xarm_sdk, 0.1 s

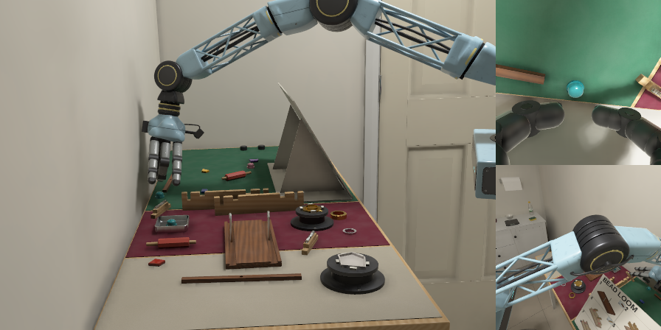R 968 111 51, 11 23 -97, -54 83 14, 28, tips 0 -27 158, 30 125 157, 0 24 160, -30 122 160. Base. Camera 226 1454 468, 33 -91 -25, -94 -33 -4
arm.set_servo_cartesian([967.8, 110.8, 51.2, 171.7, 12.3, -148.9])
arm.set_gripper_position(155)
arm.move_thumb(0.0, -26.8, 158.3)
arm.move_index(30.3, 124.7, 156.7)
arm.move_middle(0.0, 24.2, 160.4)
arm.move_ring(-30.3, 121.7, 159.7)
base.move(0.0, 0.0, 0.0)

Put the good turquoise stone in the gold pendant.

arm.set_servo_cartesian([969.1, 111.1, 49.3, 171.7, 12.3, -148.9])
arm.move_thumb(0.0, -27.2, 158.4)
arm.move_index(30.3, 124.8, 156.6)
arm.move_middle(0.0, 24.2, 160.3)
arm.move_ring(-30.3, 126.0, 155.9)
base.move(0.1, 0.0, 0.0)
